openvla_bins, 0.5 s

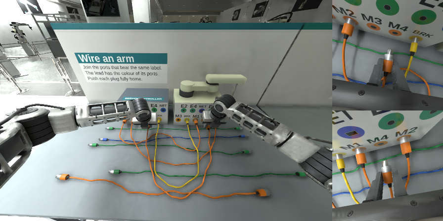R 232 85 611, 2 53 85, 100 2 -4, 20. L -100 82 614, -1 44 90, 100 0 0, 19. Base. Head 3 36. Camera 499, 0 -81 -59

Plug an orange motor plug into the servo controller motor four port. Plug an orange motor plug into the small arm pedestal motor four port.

127 125 152 128 127 127 0 131 124 155 128 132 131 0 128 128 128 128 128
